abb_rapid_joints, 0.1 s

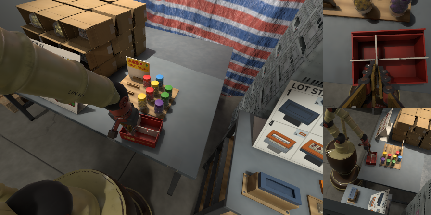R joints -7 -27 42 127 6 24 -15, 382 54 71, 24 7 -97, 28 -96 0, 2. Torso joints 54. Base. Camera 136 -225 632, 57 33 -76, 54 -84 4
MoveAbsJ [-6.6,-27.1,42.2,126.6,6.2,23.8,-14.8], vmax, fine, tool0;
g_MoveTo 1.8;
Set_torso [53.9];
Set_base [0.0,0.0,0.0];

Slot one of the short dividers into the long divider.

MoveAbsJ [-6.7,-26.3,43.8,126.6,6.8,21.3,-15.5], vmax, fine, tool0;
g_MoveTo 0.0;
